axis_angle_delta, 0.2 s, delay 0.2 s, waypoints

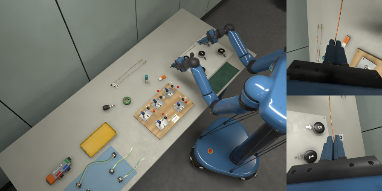R 638 -197 180, 56 56 -62, 74 -1 67, 7. L 642 98 176, 67 -1 -75, -75 0 -67, 5. Base. Camera 46 950 1608, 35 -32 -88, -70 -71 -3

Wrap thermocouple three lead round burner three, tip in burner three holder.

right position: 0.0 0.1 0.0; rotation: 0.73 0.47 0.50 0.2; gripper: 0.0
left position: 0.0 0.0 0.0; rotation: -0.65 -0.09 -0.75 0.1; gripper: 0.0
base: -1.7 -10.3 0.0
